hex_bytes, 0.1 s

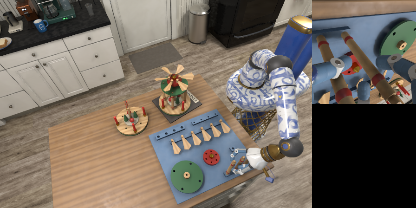R 286 900 324, -56 83 6, -82 -56 9, 37, tips 0 -26 146, 23 13 146, -24 13 146. Base. Camera 1033, -7 79 61, 100 8 0

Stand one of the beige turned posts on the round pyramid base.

8027F981B800800800BCB800800800800800800800800800800800800
